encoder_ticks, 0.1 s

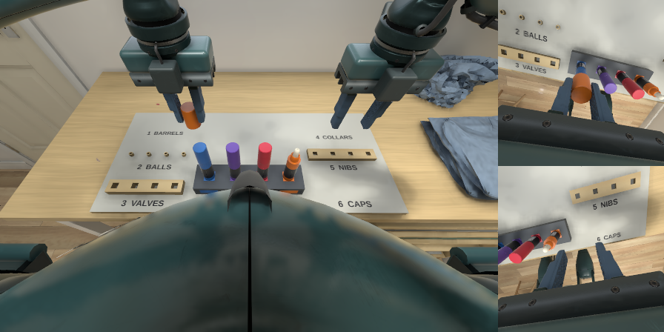R joints 97 52 -77 124 -76 102 -106, 356 -186 229, 0 1 -100, 0 -100 -1, 46. L joints 100 36 -80 117 104 -100 83, 366 108 234, 1 0 -100, 1 -100 0, 27. Torso joints 361. Base. Head 0 57. Camera 99 0 476, 54 0 -84, 0 -100 0
3154,2640,1169,3453,1183,3213,838,46,3180,2461,1139,3379,3227,905,2992,27,361,0,0,2048,2050,2699

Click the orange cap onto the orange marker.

3155,2751,1159,3444,1171,3223,715,46,3188,2348,1121,3338,3221,935,3060,0,361,0,0,2048,2050,2699
